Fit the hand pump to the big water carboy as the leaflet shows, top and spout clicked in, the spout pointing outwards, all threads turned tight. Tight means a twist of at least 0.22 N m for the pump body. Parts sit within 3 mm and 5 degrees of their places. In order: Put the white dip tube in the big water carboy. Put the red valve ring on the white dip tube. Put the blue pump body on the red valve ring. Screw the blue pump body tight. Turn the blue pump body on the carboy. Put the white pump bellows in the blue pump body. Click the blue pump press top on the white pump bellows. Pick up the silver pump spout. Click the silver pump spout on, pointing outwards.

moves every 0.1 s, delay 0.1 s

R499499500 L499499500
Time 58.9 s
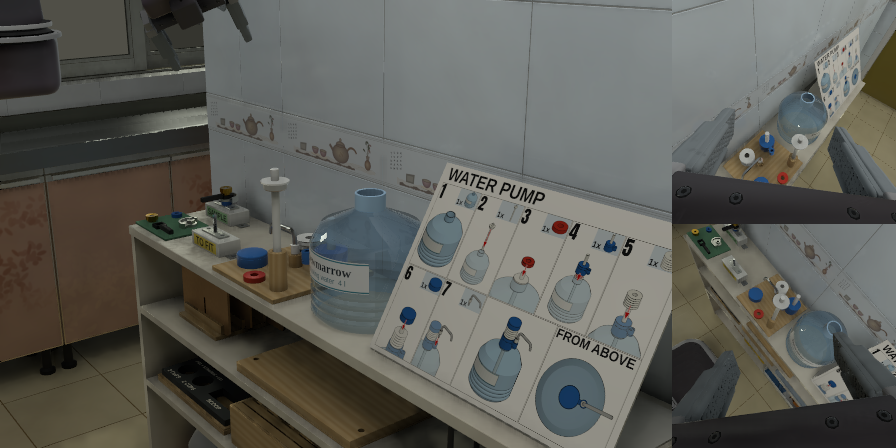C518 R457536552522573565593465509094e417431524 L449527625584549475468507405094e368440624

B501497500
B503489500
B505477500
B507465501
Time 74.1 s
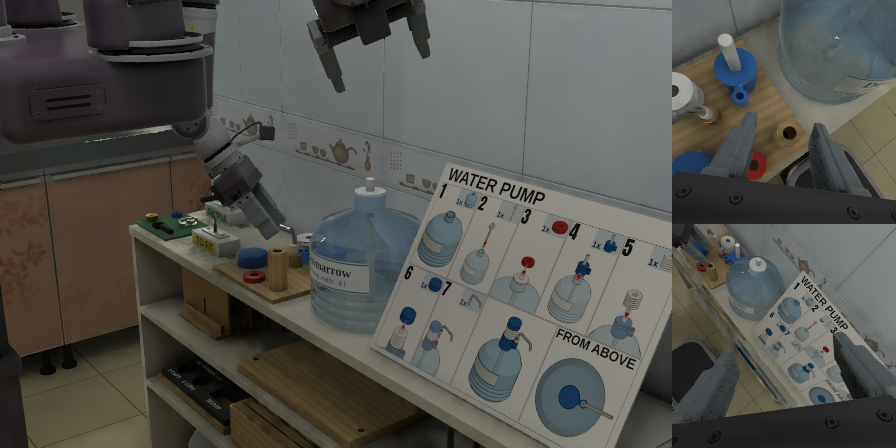C518 R513536504521573565593465509094e474431476 L471622606559581495492500400052e434508610

L475525514501497501500
L482518510501498501500
L490510506
hold
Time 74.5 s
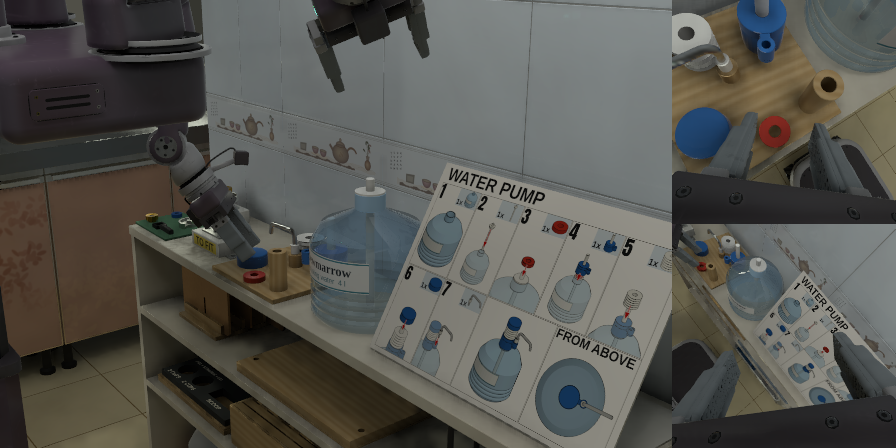C518 R513536505521573565593465509094e474431476 L461632611559581498496500400052e427516614

hold
hold
L505508500
L510516501
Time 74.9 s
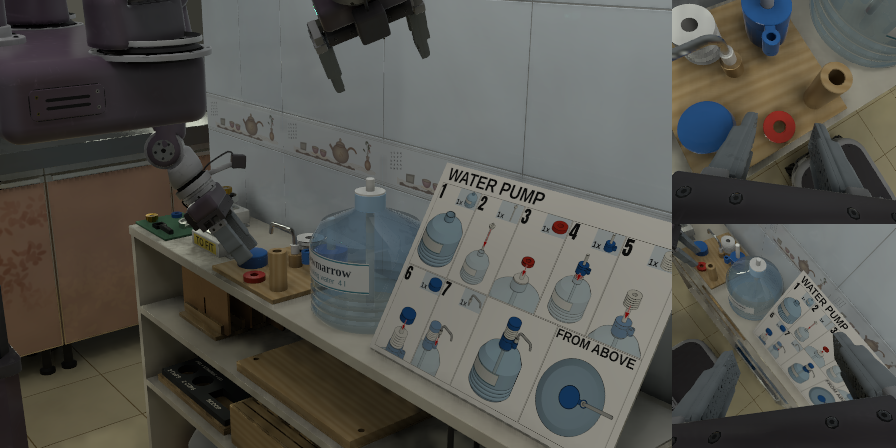C518 R513536504521573565593465509094e474431476 L461632612559581498497500400052e428518614

L510517501
L506514501
L503512500
L500511499
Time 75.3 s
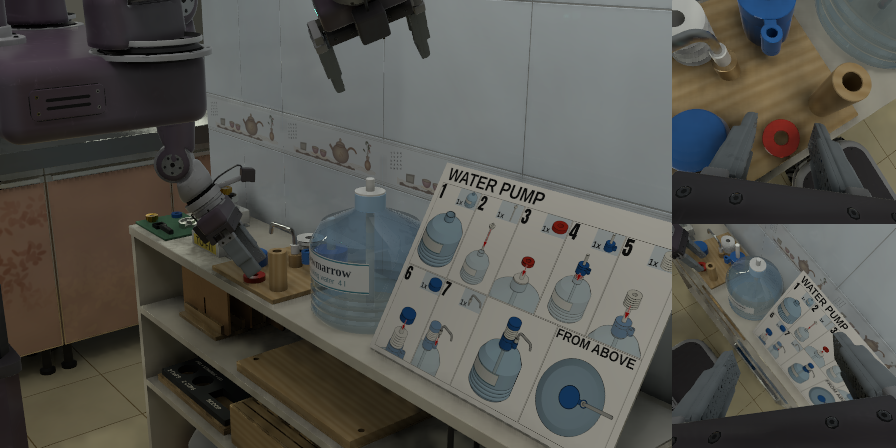C518 R513536504521573565593465509094e474431476 L465639612558581498496500400052e429523612

L499506499
hold
L499499500
hold
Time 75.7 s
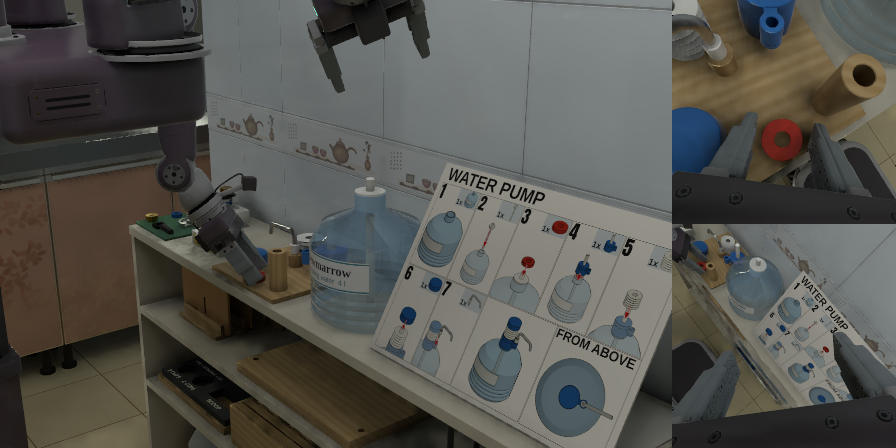C518 R513536504521573565593465509094e474431476 L465642612559581498496500400052e429526612

L499499500500500500477
hold
hold
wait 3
L500487499
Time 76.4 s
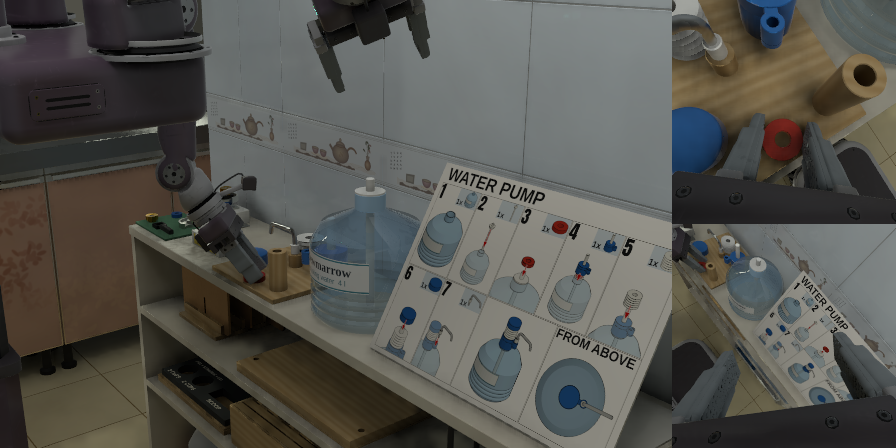C518 R513536504521573565593465509094e474431476 L465642612558581498496500400039e429526612

L500474499
L501467499
L503465497
L510464493500502500500
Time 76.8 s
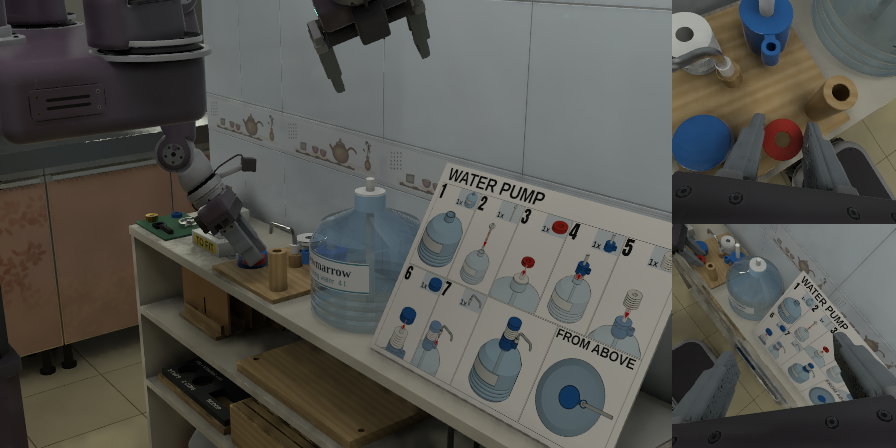C518 R513536504521573565593465509094e474431476 L465632612558581499497501400039e430518612

L516464489500504500500
L523463486499505499500
L528462482499505499500
L531463480500506500500
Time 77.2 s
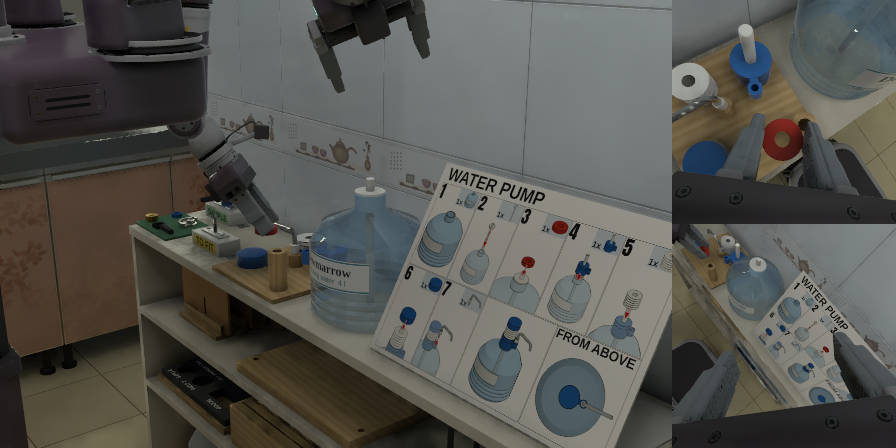C518 R513536504521573565593465509094e474431476 L473616607558581496492500400039e436503609

L532464479500507500500
L533465478499508499500
L533466478499508499500
L534466478500508500500
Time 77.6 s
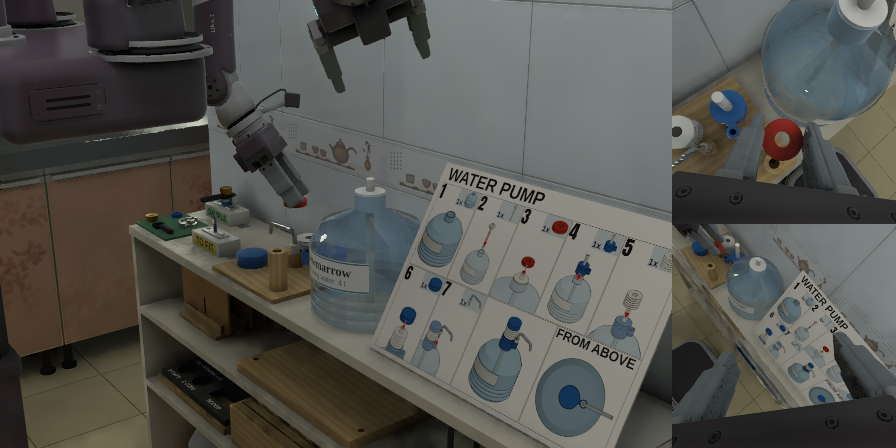C518 R513536504521573565593465509094e474431476 L487602598558581490482501402039e444488600

L535467478500507500500
L534469478500506499500
L532472479499505499500
L525477484499503500500
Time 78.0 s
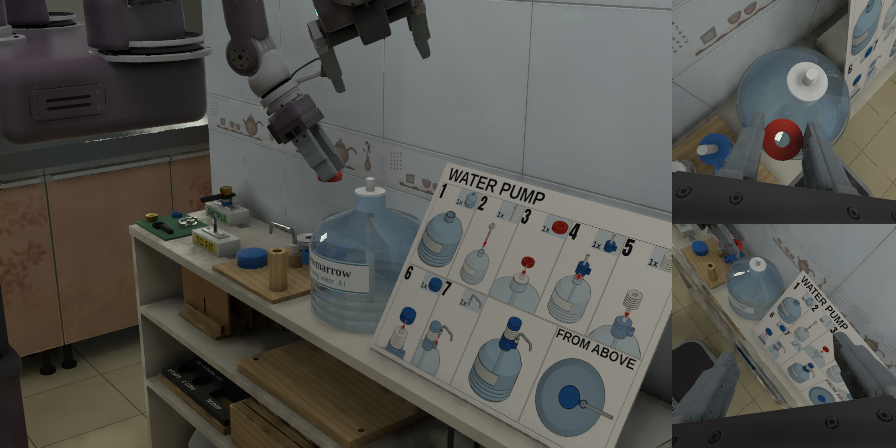C518 R513536504521573565593465509094e474431476 L503587588556581484473501404039e451475588

L518483489500502500500
L509490494
hold
L499499500
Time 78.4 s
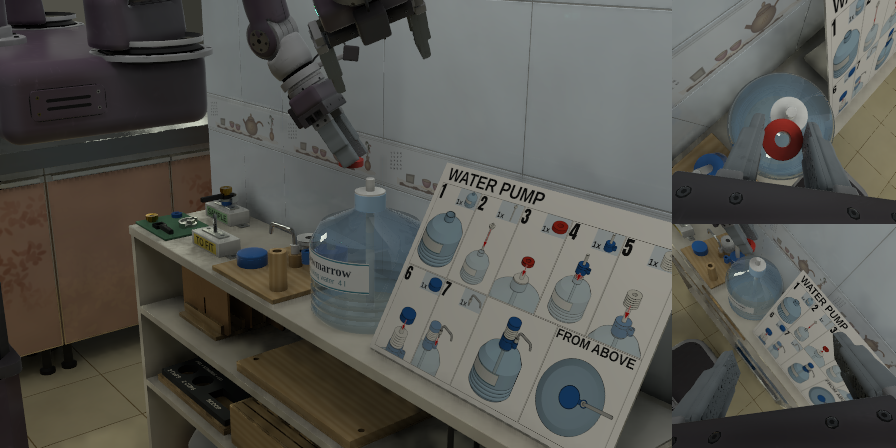C518 R513536504521573565593465509094e474431476 L509583585556581484471501404039e452472585

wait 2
L499499500
L502500498
L508502495
L512503492
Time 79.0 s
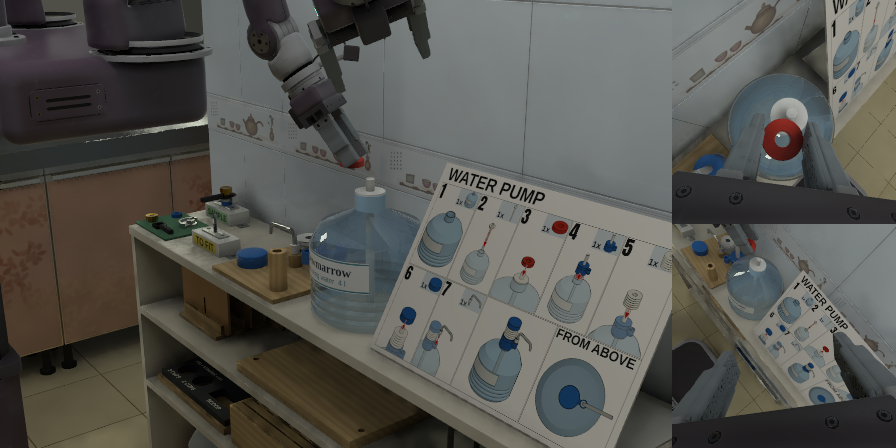C518 R513536504521573565593465509094e474431476 L510583584556581483471501404039e454473584

L513503491
L511502492
L507501494
L504501497
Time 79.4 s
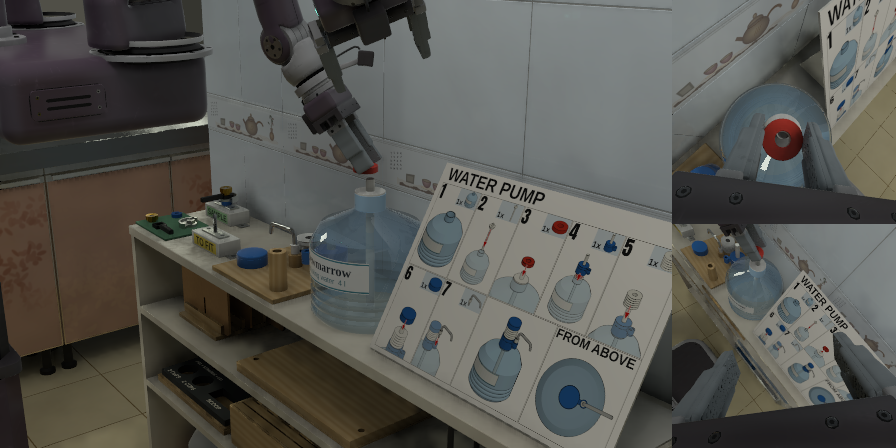C518 R513536504521573565593465509094e474431476 L515585581556581483471501404039e456475582

L500503499
L499504500
L499504500
L499504500
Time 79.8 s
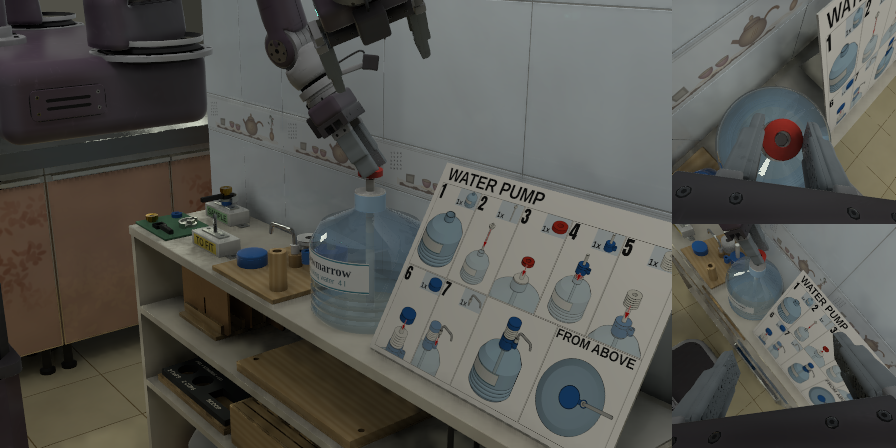C518 R513536504521573565593465509094e474431476 L516586580556581483471500404039e457476582

L498504500
L498503500
hold
hold
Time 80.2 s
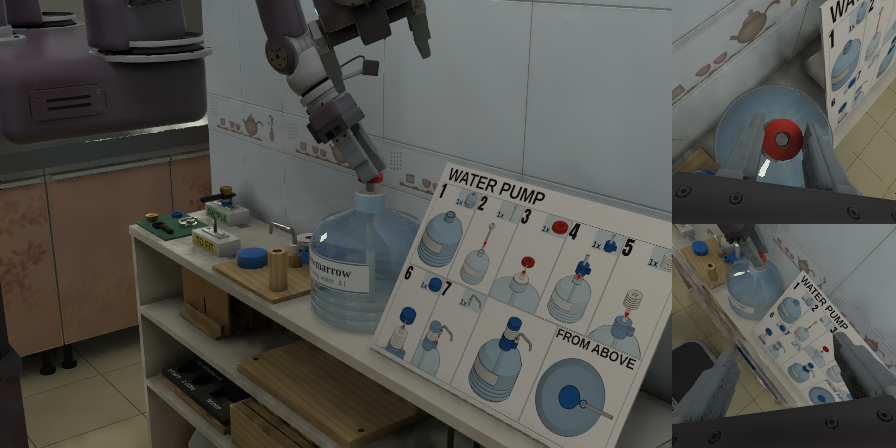C518 R513536504521573565593465509094e474431476 L516588580556581483471500404039e457478582

hold
hold
hold
L498499501
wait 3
L499504500
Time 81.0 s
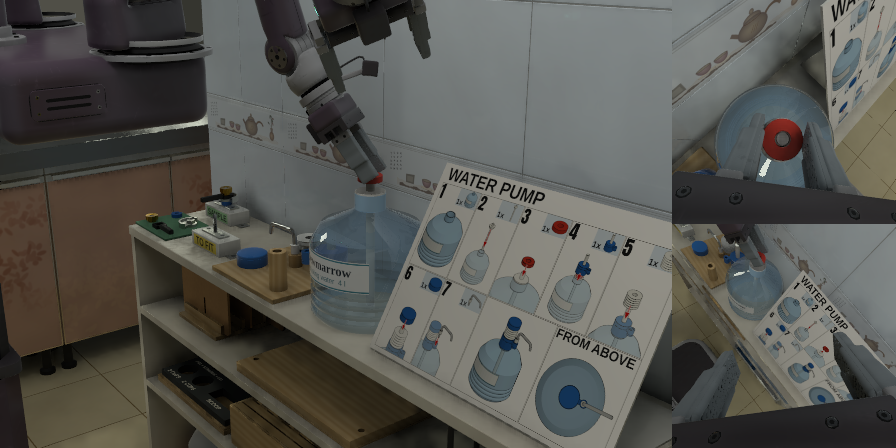C518 R513536504521573565593465509094e474431476 L516588581556581483471501404039e457478582

L499509500
L498510500
L498507500
hold
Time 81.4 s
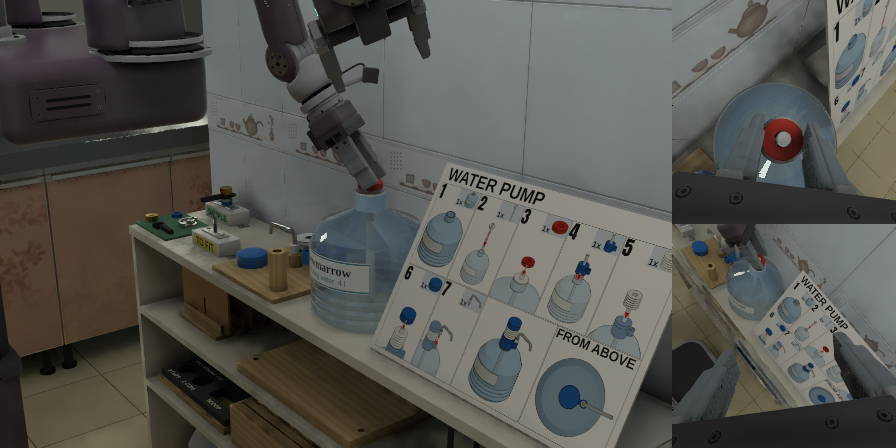C518 R513536504521573565593465509094e474431476 L516591581556581483471500404039e458481582

hold
L498500499500500500533
hold
hold
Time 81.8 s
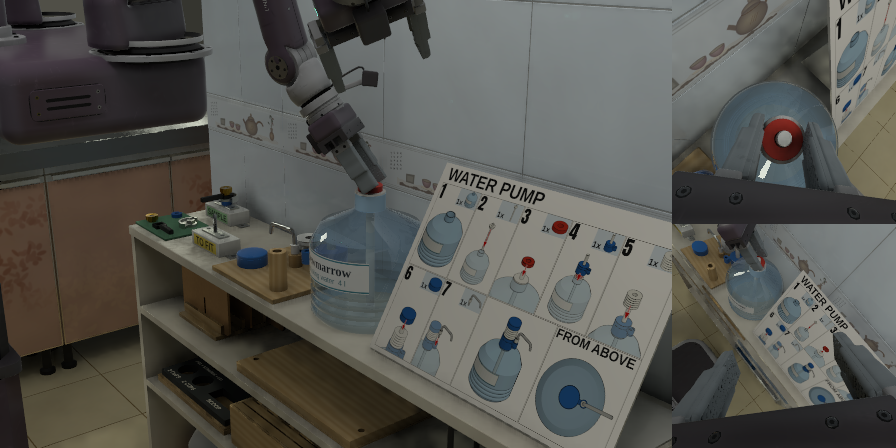C518 R513536504521573565593465509094e474431476 L516592580556581483471500404068e458482582

hold
hold
hold
L495492504500503501500
L490486508501507503500
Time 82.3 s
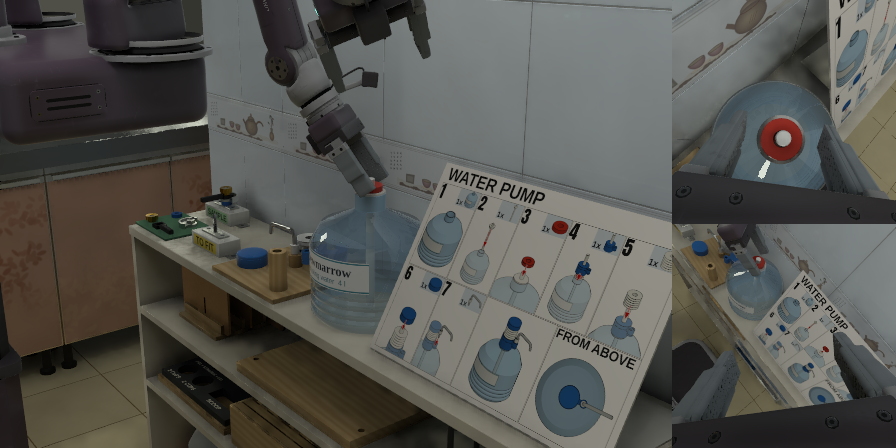C518 R513536504521573565593465509094e474431476 L516592580556581483470500404072e458481583

L487488514503516506500
L484495520505525510500
L483502525508531513500
L483506526510534513500
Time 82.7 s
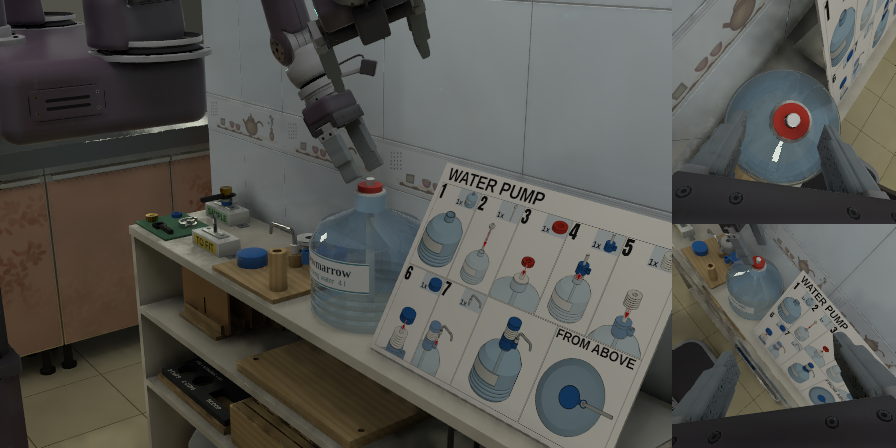C518 R513536504521573565593465509094e474431476 L511588586544586476451501413072e459476589

L484508527513537513500
L483509528516540512500
L484510529519543510500
L486511530521545507500
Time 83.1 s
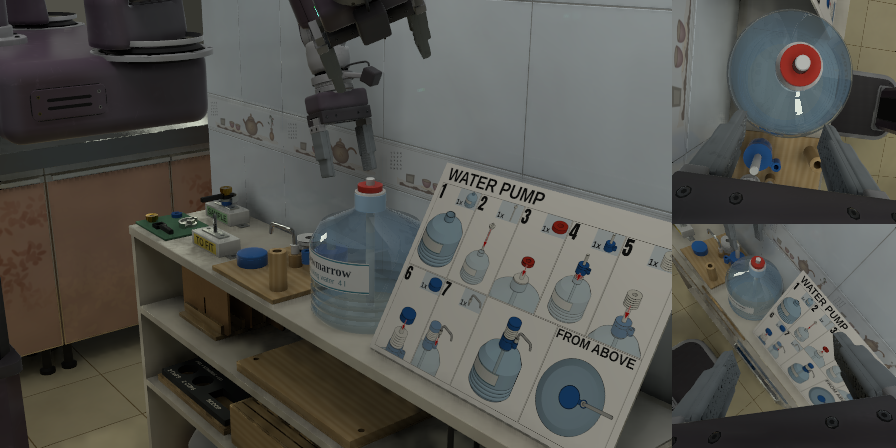C518 R513536504521573565593465509094e473431476 L505592597515596477413501450072e462478594

L489513529519546504500
L491514528512547500500
L492517526506548499500
L492520526502548499500
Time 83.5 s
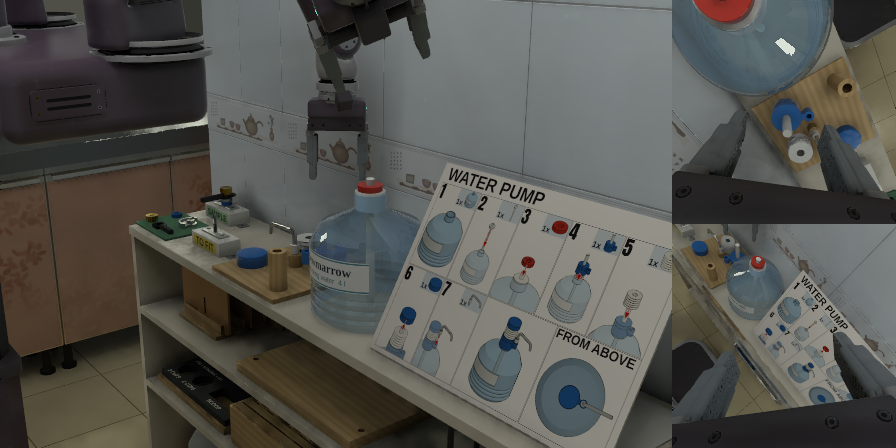C518 R513536504521573565593465509094e473431476 L500598610500600498403501523072e464485595

L492524523501545500500
L492527519500540500500
L494527513500531499500
L496525508500519499500
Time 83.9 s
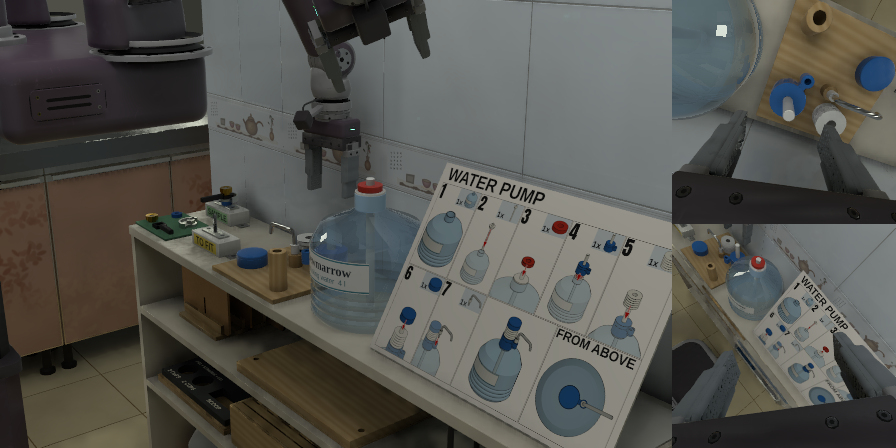C518 R513536504521573565593465509094e473431476 L497609619500600499435500576072e463496600

L498518504501509500500
L499509502501503500500
hold
hold
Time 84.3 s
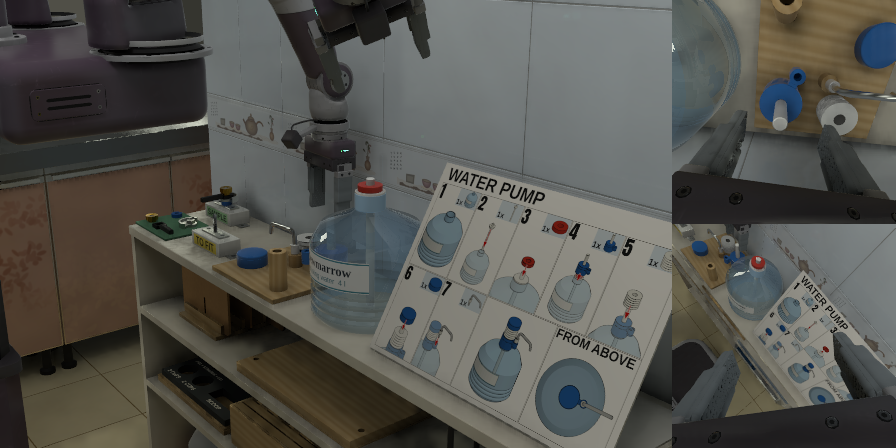C518 R513536504521573565593465509094e473431476 L497615621500600500445500584072e463501601

hold
L499512499
L500526498500500499500
L500534498
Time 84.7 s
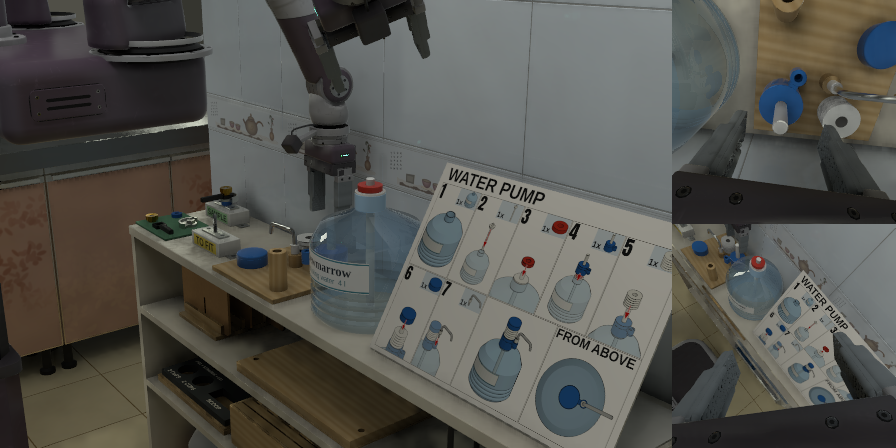C518 R513536504521573565593465509094e474431476 L497619621500600500445500583072e463503601

L500535499
L500532499
L499528499
L499521499
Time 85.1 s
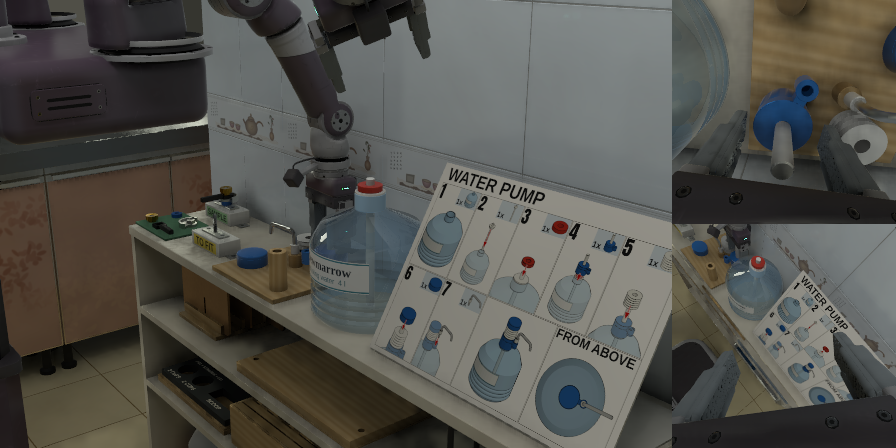C518 R513536504521573565593465509094e473431476 L498634620500600500445500583072e461521600

L499514499
L500507500
hold
hold
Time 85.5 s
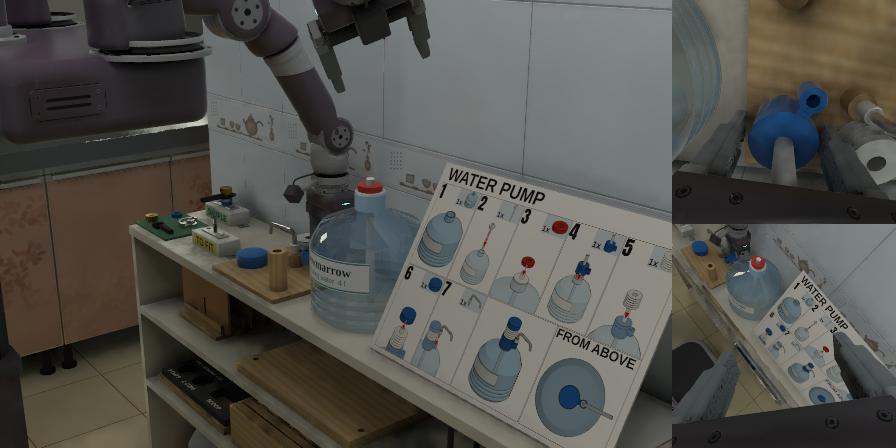C518 R513536504521573565593465509094e473431476 L498638620500600500445500583072e460527599

L499499500500500499477
hold
hold
hold
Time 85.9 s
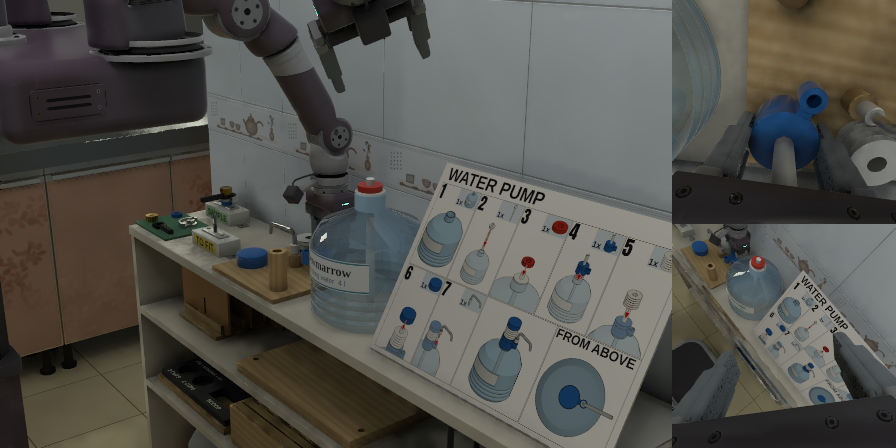C518 R513536504521573565593465509094e474431476 L498638620501600500445501583059e460526599

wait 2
L499486500
L499472499500499500500
L500459498500493500500
L500453495500485501500
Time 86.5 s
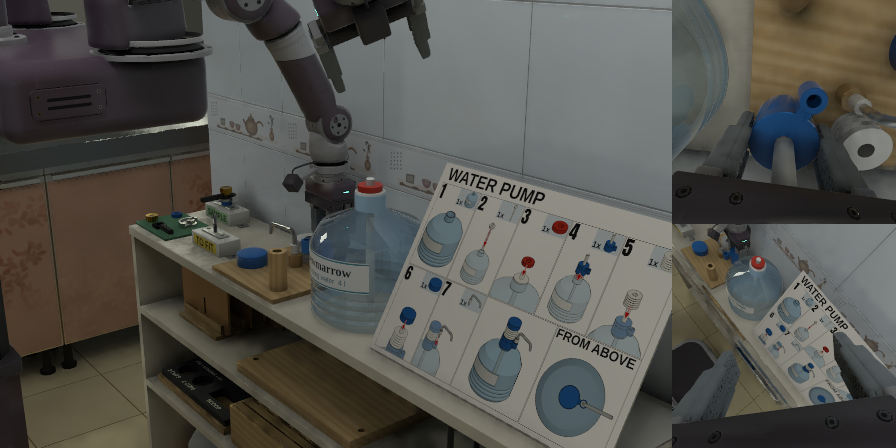C518 R513536504521573565593465509094e474431476 L498631620502600500444501583059e461519600

L500450492500475501500
L500452489499466501500
L501453485499459500500
L501456483499455500500
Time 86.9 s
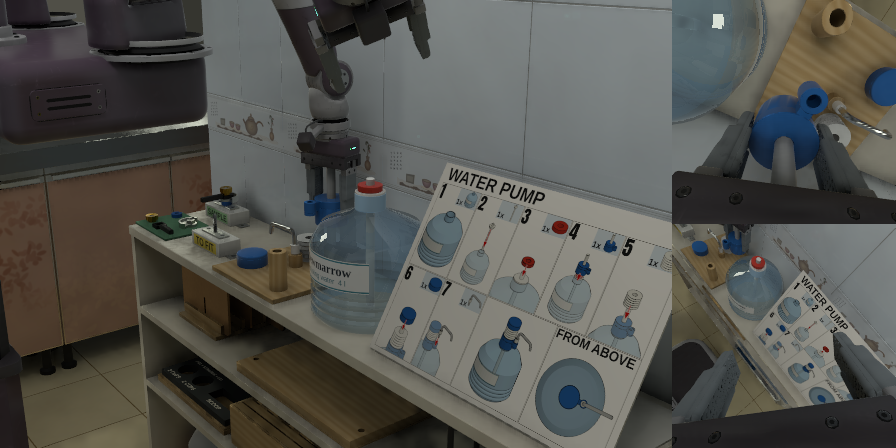C518 R513536504521573565593465509094e474431476 L498611617501600500416501554059e464498599

L502459480500454501500
L502461477500453501500
L502465475500453501500
L503467473499452500500
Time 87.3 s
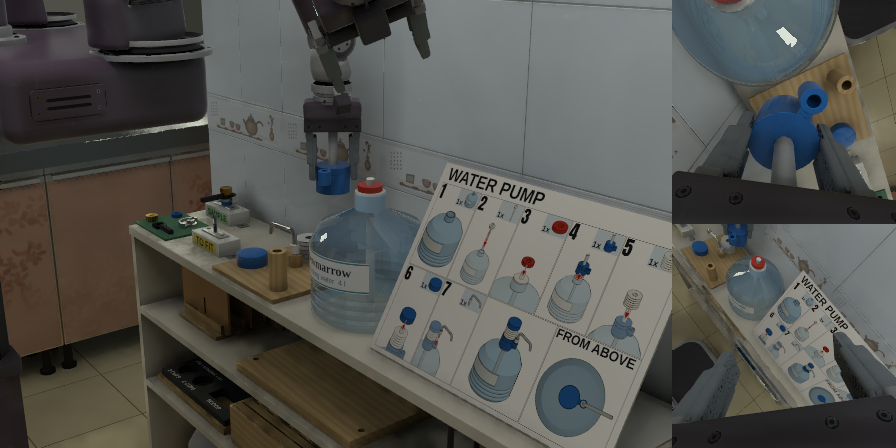C518 R513536504521573565593465509094e474431476 L499593607501600501402501481059e463478591

L503469469499452500500
L503472466500453500500
L503475462500455500500
L504479459500457500500
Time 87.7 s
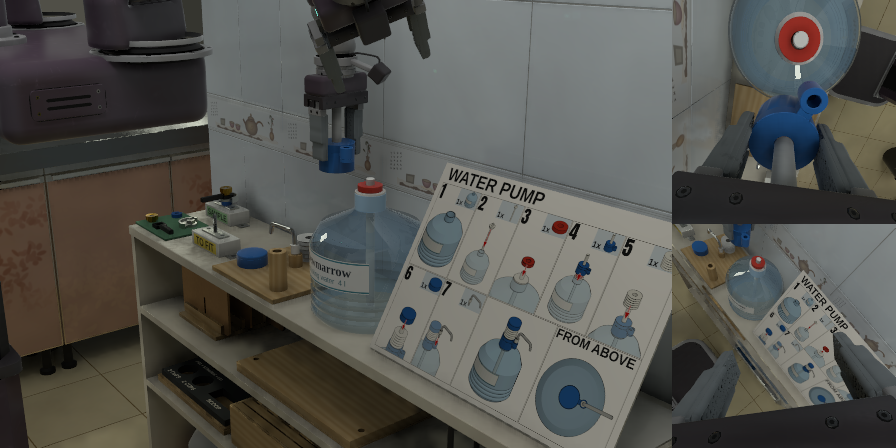C518 R513536504521573565593465509094e474431476 L501583595501600501430501429059e462470584

L504485459499463500500
Re499500500 L504492461499469500500e505492476
L502502470500479500500
L501508480500488500500
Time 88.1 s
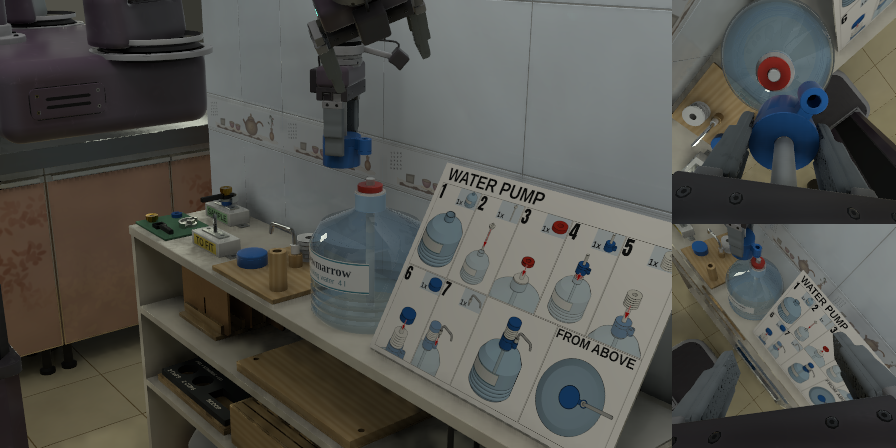C518 R513536504521573565593465509094e473431476 L503578578501600501473501404059e463464573

L500507490499495500500
hold
hold
hold
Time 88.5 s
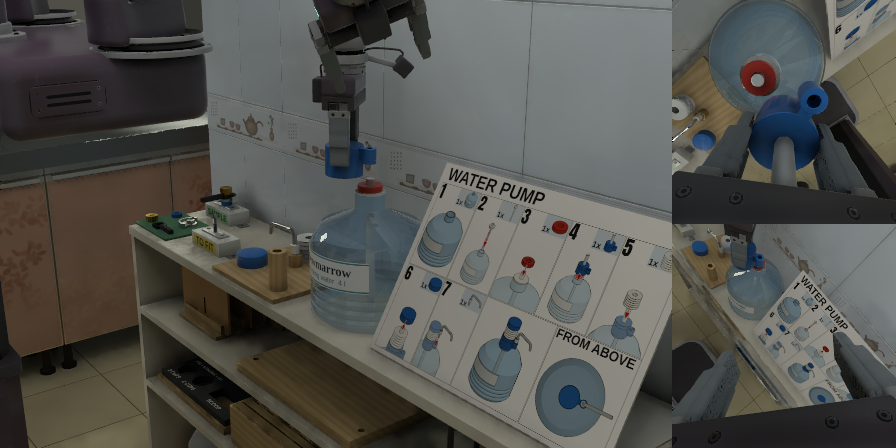C518 R513536504521573565593465509094e473431476 L504580574500600500480500402059e465466569

L506501506
L515503511
L519505514
L519504514
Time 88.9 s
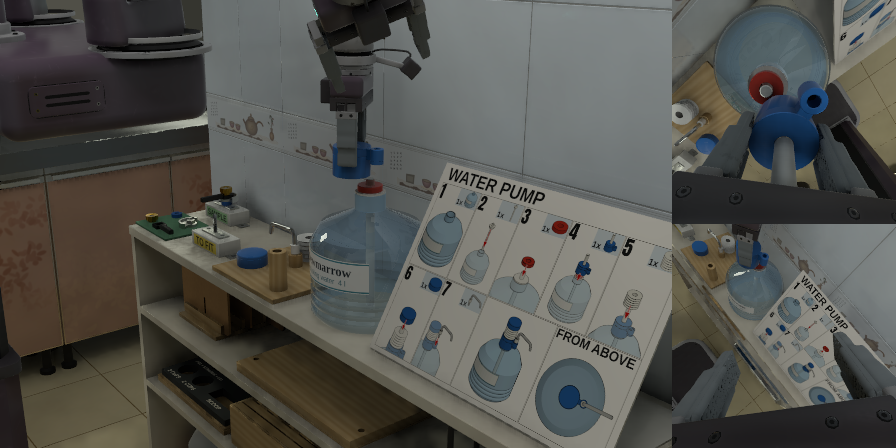C518 R513536504521573565593465509094e473431476 L508581577500600500480500402059e466468571

L514503511
L508502507
L503506503
L500512501
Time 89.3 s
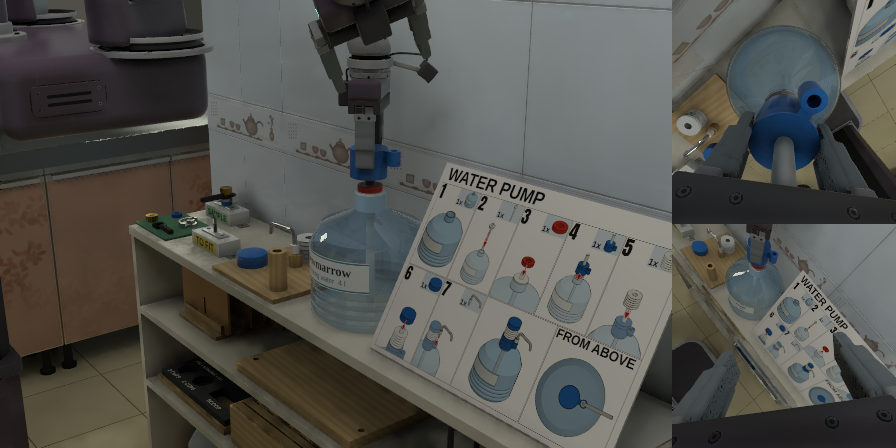C518 R513536504521573565593465509094e473431476 L514584581500600500480500402059e468474573

L499513501500502499500
L499511501500506499500
L500507500500512499500
L499505500500517500500
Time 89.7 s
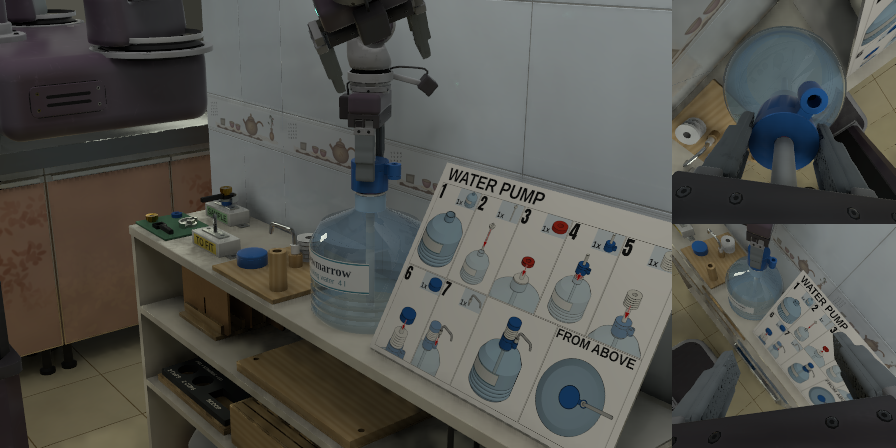C518 R513536504521573565593465509094e473431476 L514589581501600500474500404059e469478574

L498503500500519500500
L498501500500520499500
L497501499500520500500
L498501500500519500500
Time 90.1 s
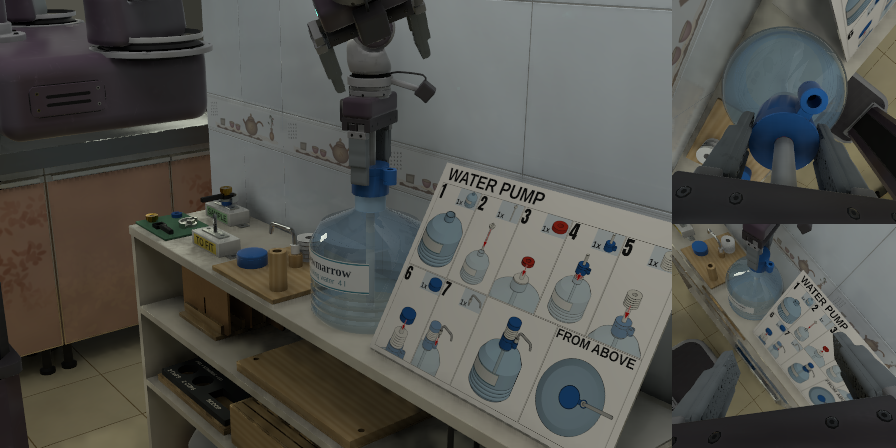C518 R513536504521573565593465509094e473431476 L514590581501600500445501417059e470479574

L499499500500512500500
hold
hold
hold
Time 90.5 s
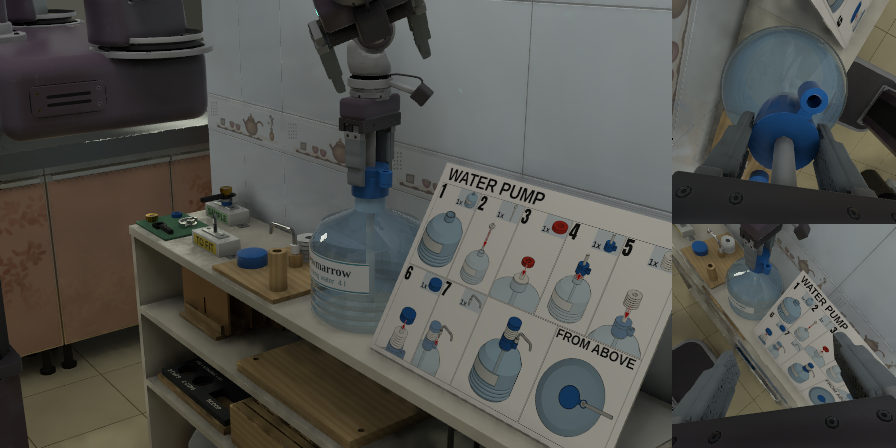C518 R513536504521573565593465509094e473431476 L514590581501600500436501423059e470479574

L498503500500501500500
L498506501500502500500
L498507501500505500500
L498506500500508500500
L498503500500510500500
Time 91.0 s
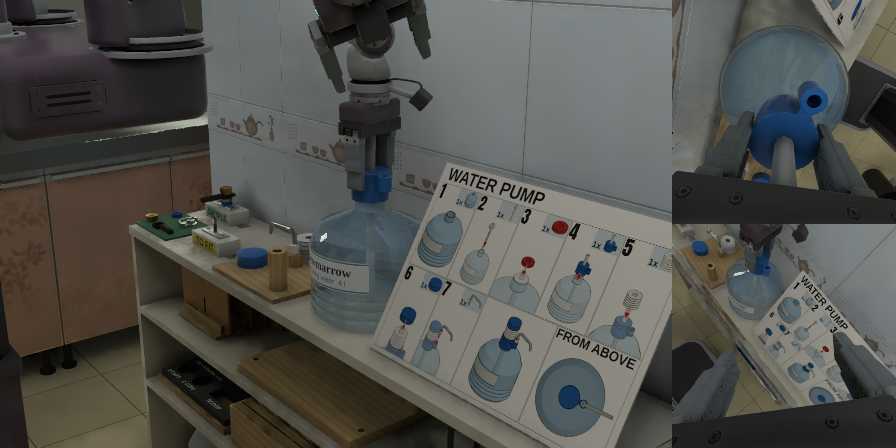C518 R513536504521573565593465509094e473431476 L514592581501600500433501425059e470481574

L498503500500511500500
hold
L498503500500503500500
hold
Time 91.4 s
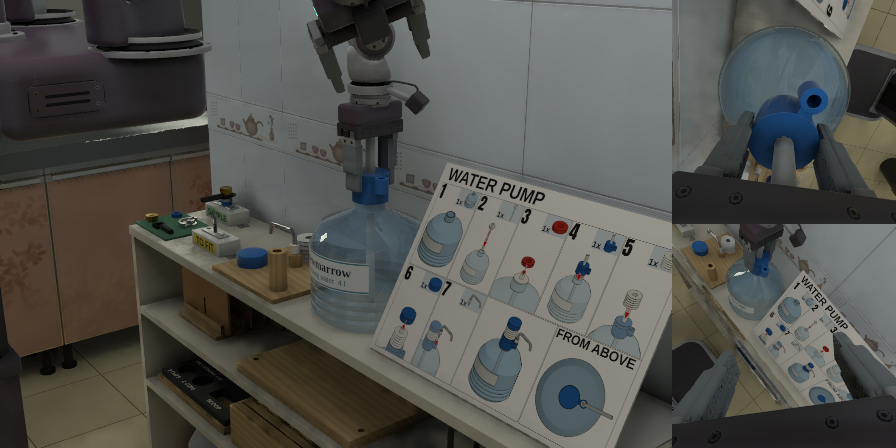C518 R513536504521573565593465509094e473431476 L514593581501600500424501435059e470482574

hold
L498503500500512500500
L498503500500527500500
L498503500500541500500
